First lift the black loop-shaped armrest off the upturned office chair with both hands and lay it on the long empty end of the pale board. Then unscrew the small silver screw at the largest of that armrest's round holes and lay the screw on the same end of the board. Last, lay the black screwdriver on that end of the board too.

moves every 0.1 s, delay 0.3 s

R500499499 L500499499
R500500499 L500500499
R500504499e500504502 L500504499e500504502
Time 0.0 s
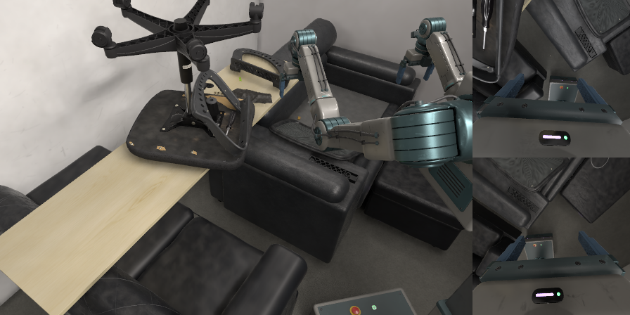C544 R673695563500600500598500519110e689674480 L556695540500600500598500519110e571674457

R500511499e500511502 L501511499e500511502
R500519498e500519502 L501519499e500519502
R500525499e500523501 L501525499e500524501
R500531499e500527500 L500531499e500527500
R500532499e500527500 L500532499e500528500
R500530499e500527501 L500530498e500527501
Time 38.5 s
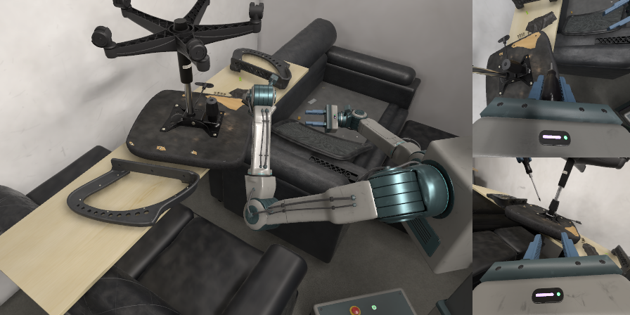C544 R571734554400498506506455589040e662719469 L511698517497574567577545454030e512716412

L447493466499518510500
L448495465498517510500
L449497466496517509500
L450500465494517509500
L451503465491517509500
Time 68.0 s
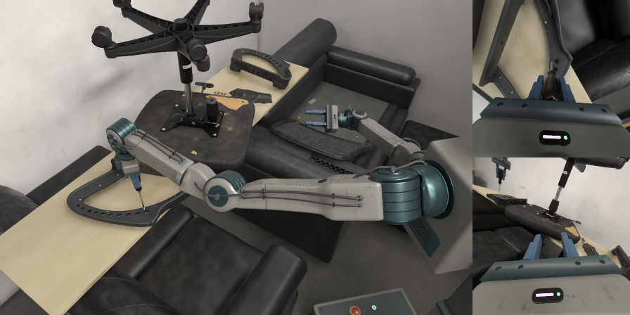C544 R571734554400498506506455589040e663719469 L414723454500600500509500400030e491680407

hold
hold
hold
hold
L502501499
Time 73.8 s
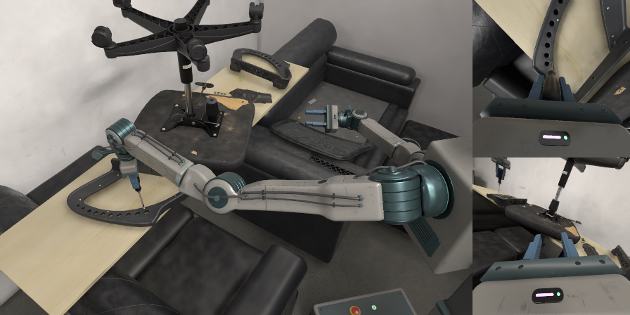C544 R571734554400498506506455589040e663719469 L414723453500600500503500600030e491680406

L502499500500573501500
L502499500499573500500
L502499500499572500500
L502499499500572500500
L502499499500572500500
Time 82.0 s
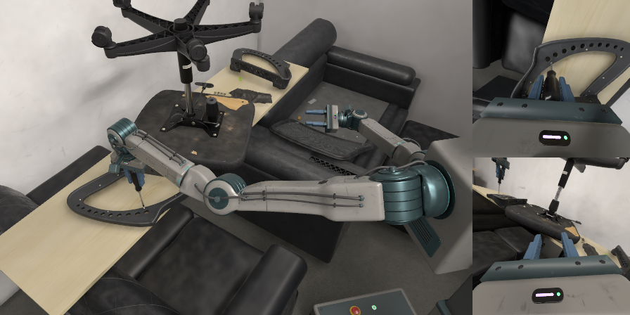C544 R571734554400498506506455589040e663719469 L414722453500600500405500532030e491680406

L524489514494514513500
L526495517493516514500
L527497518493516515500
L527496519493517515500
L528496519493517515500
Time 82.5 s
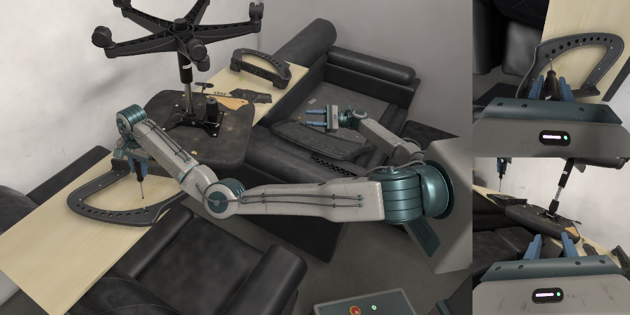C544 R571734554400498506506455589040e663719469 L420713457487599495411491544030e491686401

L528495519493517515500
L527495519492517516500
L527495519492517516500
L527496520492517516500
L527495520493517515500
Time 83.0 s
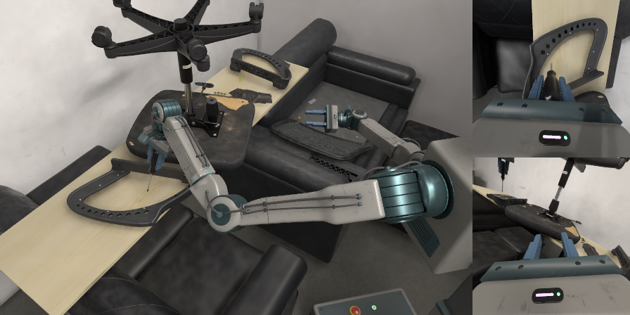C544 R571734554400498506506455589040e663719469 L430712466464593491428479566030e494695398

L527495521493517515500
L527495521493516516500
L528497522492516516500
L528499524492515517500
L529502526492515517500
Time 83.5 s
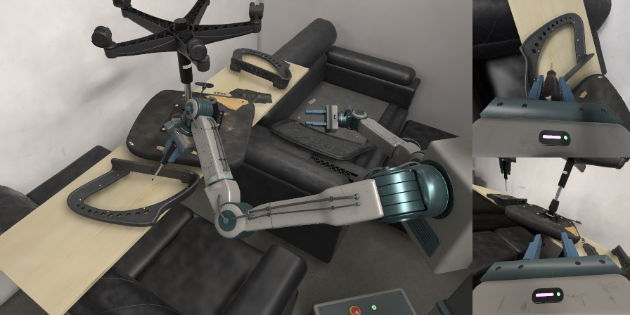C544 R571734554400498506506455589040e663719469 L441711475442581493452473584030e500705400

L529507528492514517500
L530510529492514518500
L530513531492513519500
L531516533492513519500
L532520536492512520500
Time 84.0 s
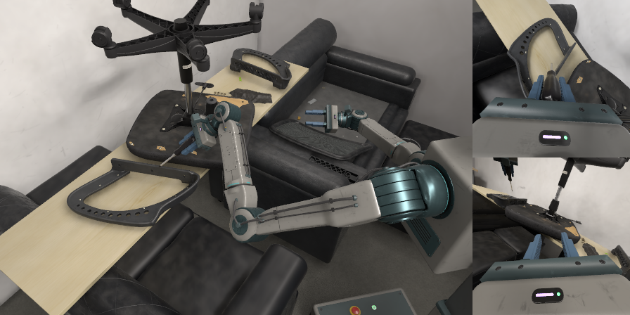C544 R571734554400498506506455589040e662719469 L452713485423564499478475594030e513719407

L533524537492511520500
L534527539492510521500
L534529540493510521500
L534530541493510522500
L534530540493510521500
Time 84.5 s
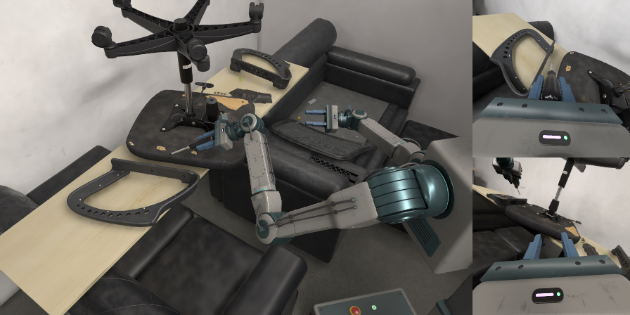C544 R571734554400498506506455589040e662719469 L465721500409541508501484599030e535734415

L532531536493509519500
L527530530494508515500
L517531519497505510500
L509529509
L503520502
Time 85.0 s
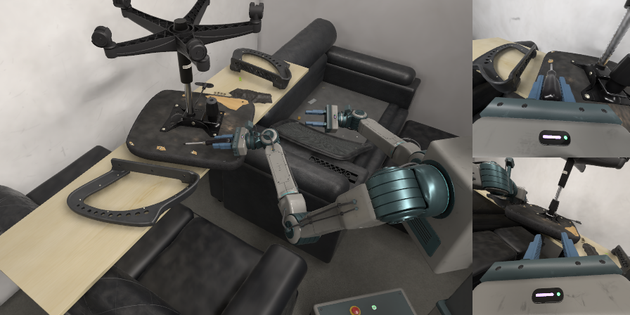C544 R571734554400498506506455589040e662719469 L478735517403514517517497598030e555741421

L502509500500500500516
L501502499
L501502499
L501502499500500500500
hold
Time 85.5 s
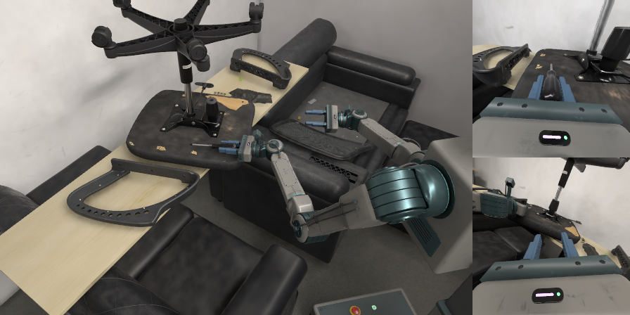C544 R571733554400498506506455589040e662718469 L481743520402509520520500598030e558742422

hold
L500480498
L497463494500500499496
L486459482499500494500
L475473468497500488491
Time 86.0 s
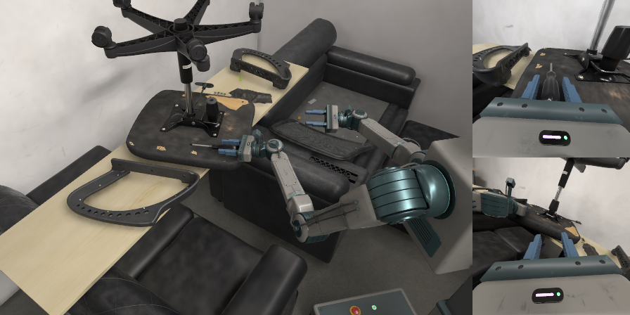C544 R571734554400498506506455589040e662718469 L481743520403510520520500598046e558742421

L465489456496500483500
L460499450495501480495
L459503448495501478500
L459505447494501478495
L460504448494500478500
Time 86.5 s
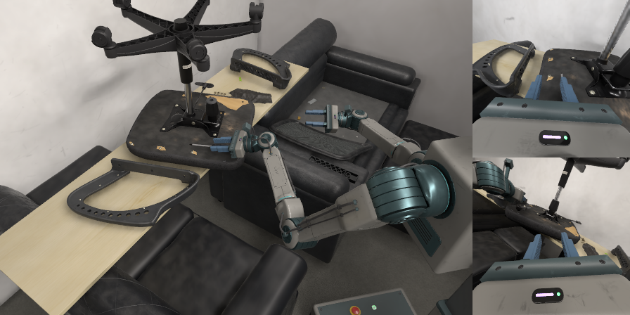C544 R571734554400498506506455589040e662719469 L471734508406527520521500598032e543740411

L460504448494500478496
L461504450495500477500
L461504452495501477497
L462504455495501477500
L462503458495501477500
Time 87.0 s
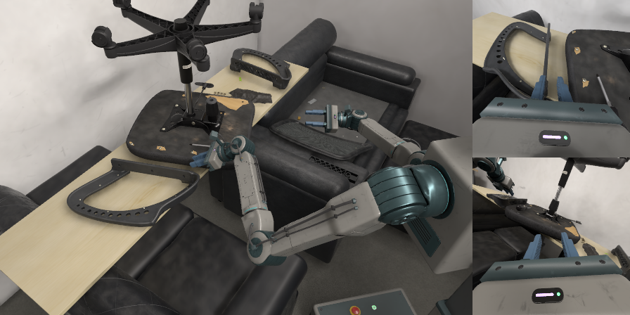C544 R571734554400498506506455589040e662718469 L453736487419556517522502598023e515726390

L463503461495500476500
L463502464495501476500
L464501467495501476500
L464501469495501477500
L464501472495501477500
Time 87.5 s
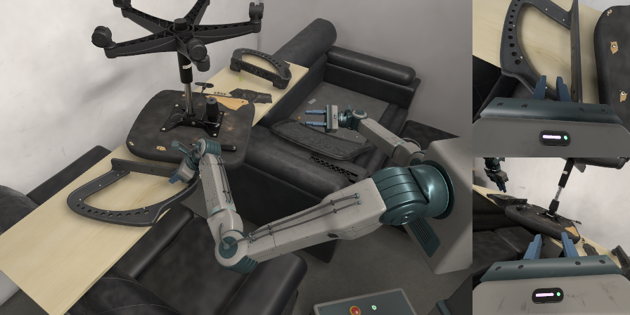C544 R571734554400498506506455589040e663718469 L436739469442581513524502597020e496702377

L465501474495501477500
L466502475495501477500
L469505476496501479500
L478516482497501484500
L488525488497501490500
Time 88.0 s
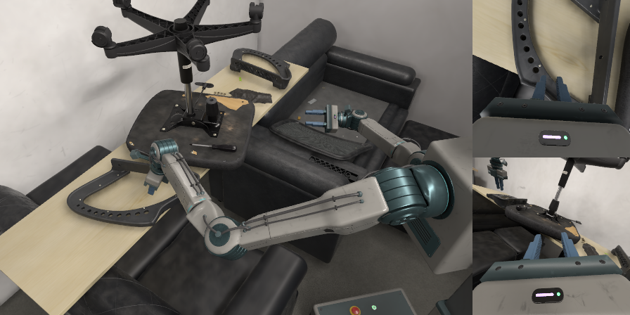C544 R571734554400498506506455589040e663718469 L420740458473596506525501597020e492694384

L497523494
L500513497
hold
hold
hold
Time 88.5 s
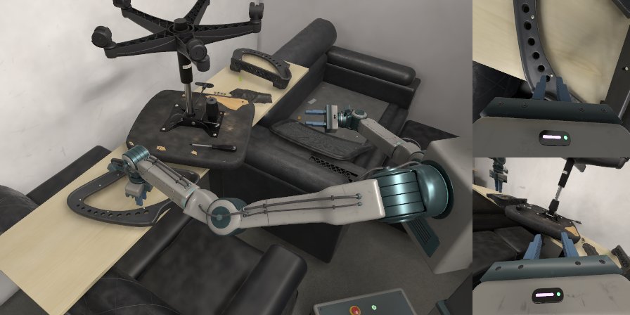C544 R571734554400498506506455589040e663719469 L414748453488599503527500596020e493693397

hold
L502508500
L502517501
L503523501
L502521500
L502514499
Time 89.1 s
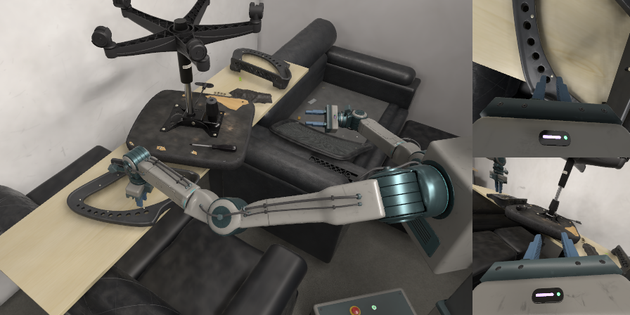C544 R571734554400498506506455589040e663719469 L414750453488599503527500596020e494694398

hold
hold
hold
L502497499500500500480
hold
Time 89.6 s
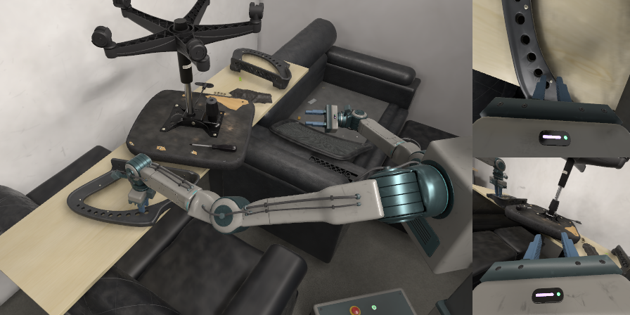C544 R571734554400498506506455589040e663719469 L414757454488599503527500596020e495696400

L502498499
hold
hold
hold
hold
hold
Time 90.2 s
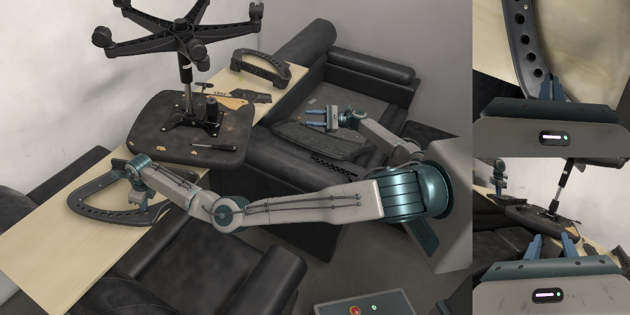C544 R571734554400498506506455589040e663719469 L414757454488599503527501596005e495696400

L502488499
L501478498
L497472493501499501500
L491474485501499503500
L480482471502497507500
L470489458503496511500
L463495448503495513500
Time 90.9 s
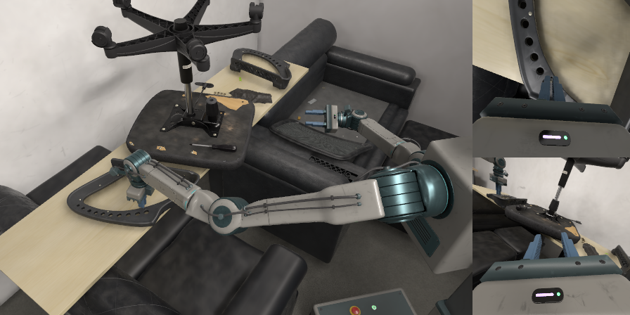C544 R571734554400498506506455589040e663719469 L413750452487599503526500597005e493694396

L461498447503495513500
L468506456503496511500
L477515468502497509500
L488525482
L496529491
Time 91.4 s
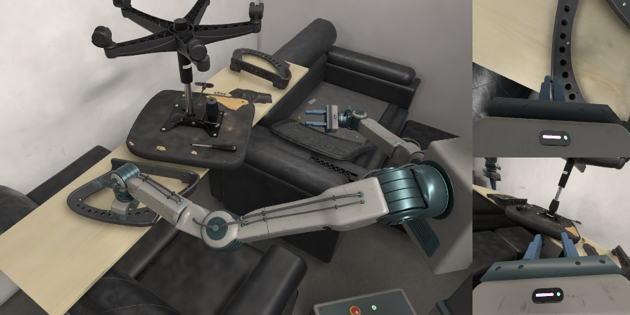C544 R571734554400498506506455589040e663718469 L398749434471596506520500598005e490689380

L500527497
L502520499
L502511499
hold
hold
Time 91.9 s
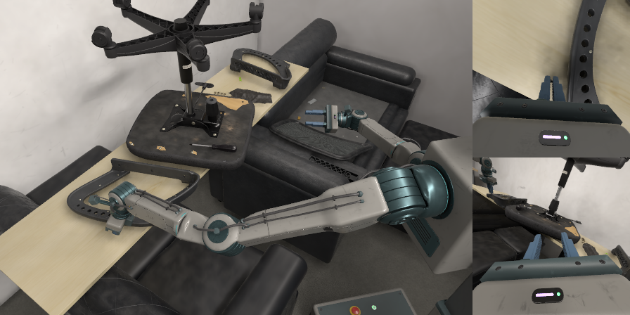C544 R571734554400498506506455589040e663718469 L394760429467594506518500598005e491693382

L502498499
hold
hold
L502498499500500500517
hold
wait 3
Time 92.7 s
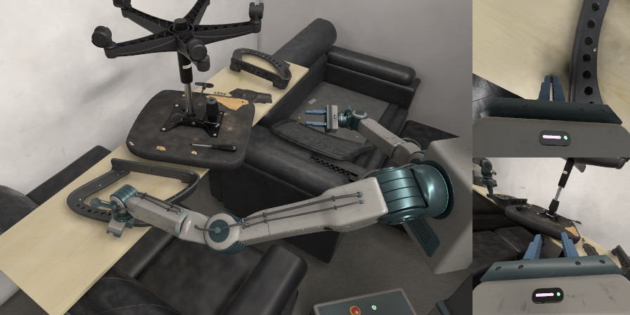C544 R571734554400498506506455589040e663718469 L394762429466594506518500598005e492693383

hold
L502488498
L503471498
L507458501501500502503
L515455507501500503500
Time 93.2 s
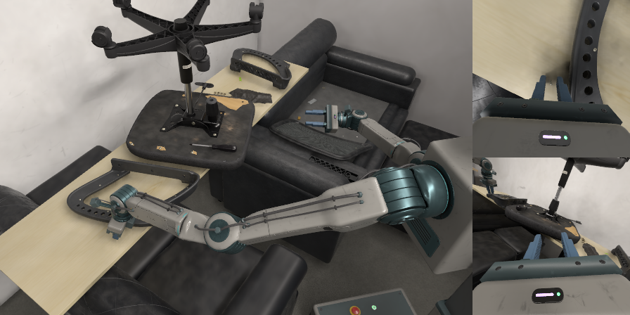C544 R571734554400498506506455589040e663718469 L394762429467594506518500598022e492693383

L526462518501500505509
L538472531501500507500
L548481540502500509516
L552485545503501510500
L554486546503501510506
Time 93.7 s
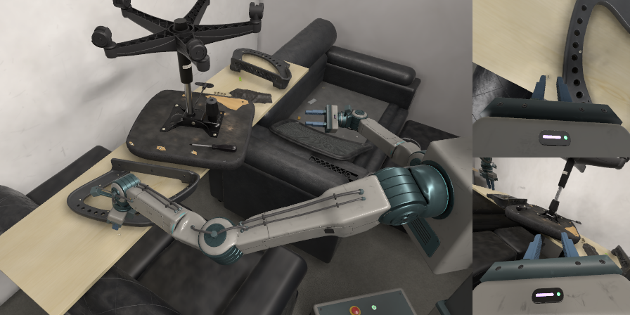C544 R571734554400498506506455589040e663718469 L399747433462592507518500598027e489684370

L553486546503501510500
L553487546503500510506
L552487546502500510500
L553488546502500509500
L553489546502501508500
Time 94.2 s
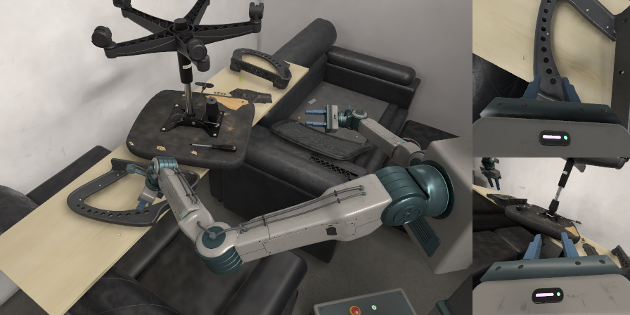C544 R571734554400498506506455589040e663718469 L420741452449586509519500598050e489685366

L553490546502501507500
L553491546501500506500
L554493546501500505503
L554494546501500505500
L555495545
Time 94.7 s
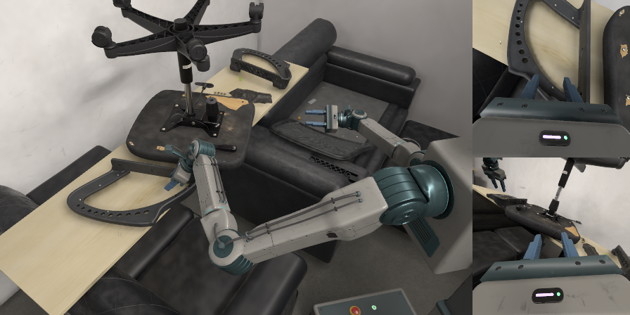C544 R571734554400498506506455589040e663718469 L442738471440579512520500598050e499707379

L555496545501500504500
L555496545
L555496546501501504500
L554496546
L555497545501501504500
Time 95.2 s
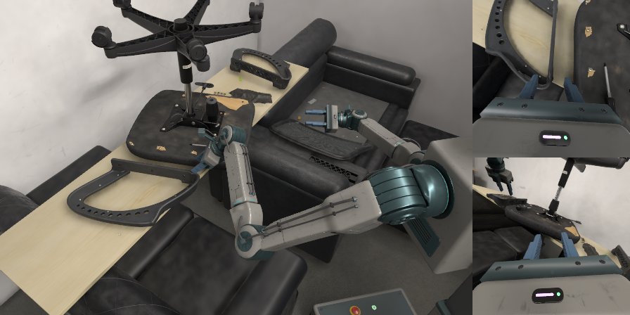C544 R571734554400498506506455589040e663719469 L464736490435575513520500598053e518727402

L555496545
L555496545500500503500
L545496537500500503500
L529497523
hold
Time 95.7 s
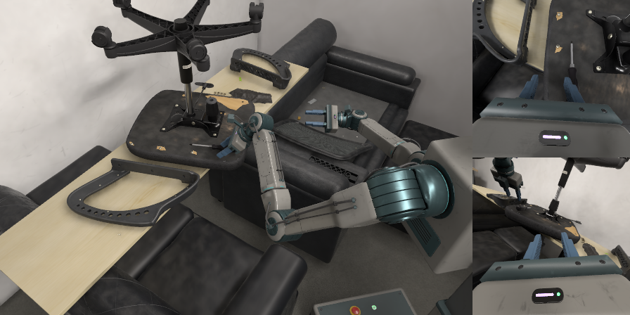C544 R571734554400498506506455589040e662719469 L487735510432572514520500598053e543735424

hold
hold
hold
L494506503500498500500
L486514507500496500500
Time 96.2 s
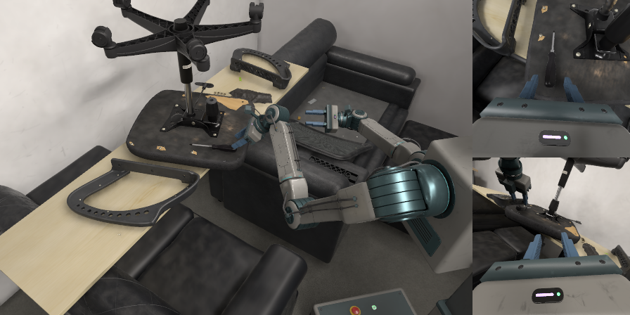C544 R571734554400498506506455589040e662719469 L496735517431571514520501598053e551735430

L480519508500496500500
L479520507501497500500
L481518505
L483516503
L489510501500500500500
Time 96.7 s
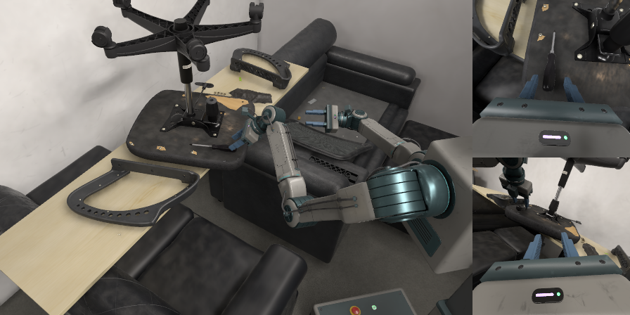C544 R571734554400498506506455589040e662719469 L491740520430571511517501599053e549733431

hold
hold
L501499499
L501498499500500500460
L501498499500500500460
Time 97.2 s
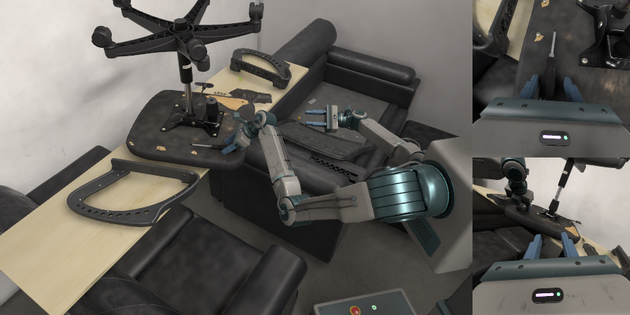C544 R571734554400498506506455589040e662719469 L485745521430571511516500599053e547732431

L501498499500500500460
L501498499500500500460
L501498499500500500490
L501498499500500500490
L501495499500500500490
L498480496
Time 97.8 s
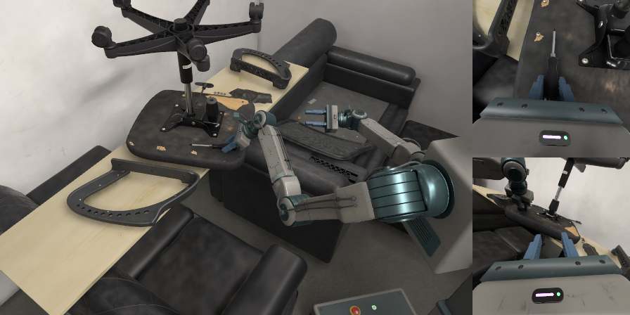C544 R571734554400498506506455589040e662719469 L485745521430571511516500599030e547732431

L494465492
L482464479
L470475467
L460487456
L455494452
L454495451
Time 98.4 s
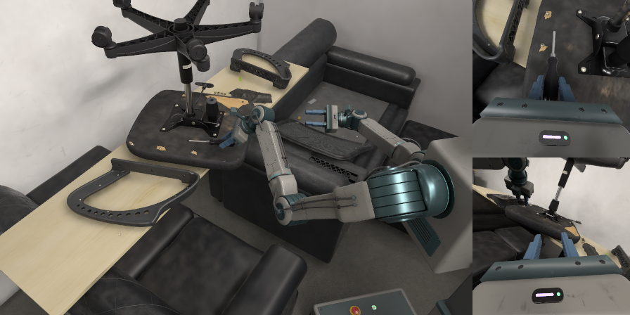C544 R571734554400498506506455589040e662719469 L480736516430571511516500599030e540731428

L455495451
L455495450
L455495450
L454496450
L454497451
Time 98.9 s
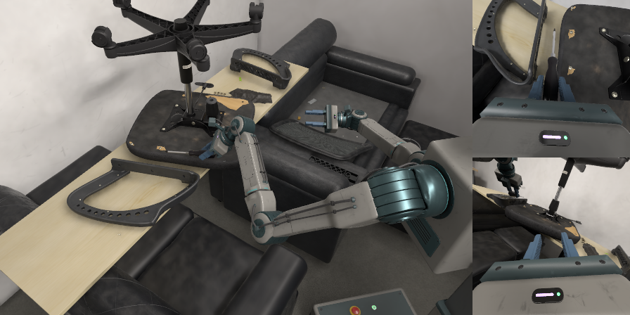C544 R571734554400498506506455589040e662719469 L461735496430571511516500599030e520726407

L454499452
L454501452
L453502453
L453503454
L452504454
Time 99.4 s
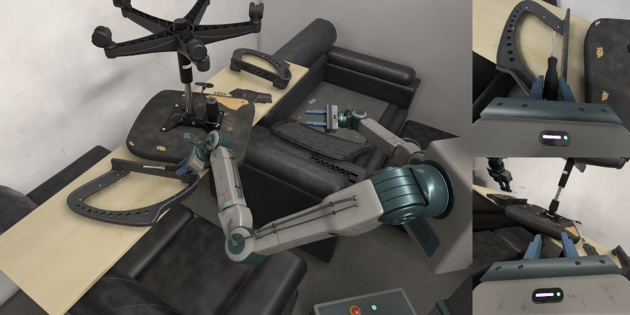C544 R571734554400498506506455589040e662718469 L441735476430571511516500599030e502711383

L452505455
L452507455
L452508456
L451510457
L451511457
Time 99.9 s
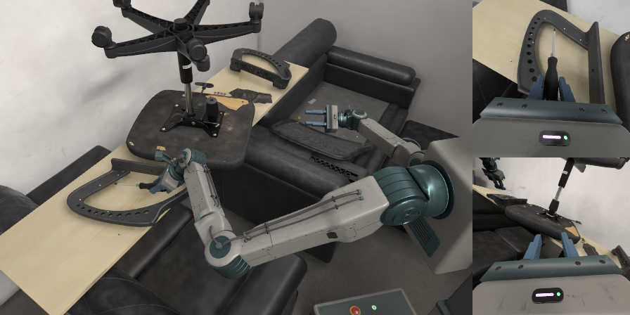C544 R571734554400498506506455589040e663718469 L420738457430571511516500599030e492691367

L451513457
L451514457
L450514458
L450514458
L450515459500500501500
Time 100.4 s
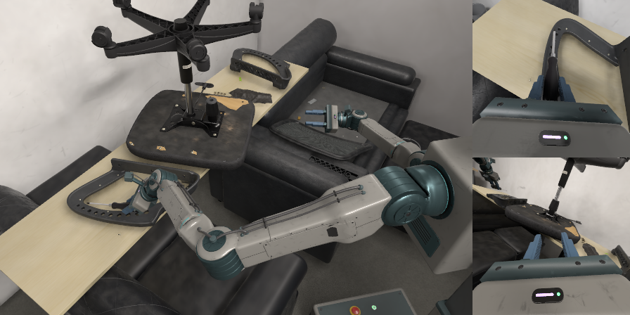C544 R571734554400498506506455589040e663718469 L399744440431571511516500599030e489682362

L452516460
L461518466
L472521475
L486524486
L496524494
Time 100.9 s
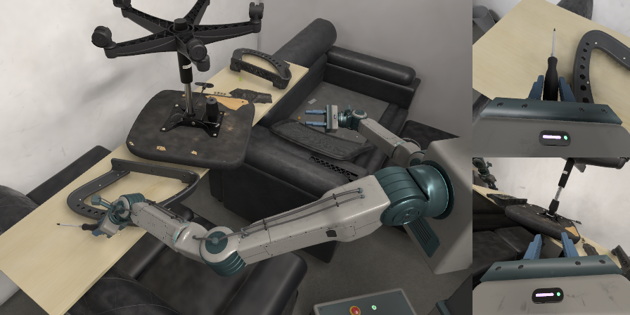C544 R571734554400498506506455589040e663718469 L377751423431571511516500599030e491690370

L502517499
hold
hold
hold
hold
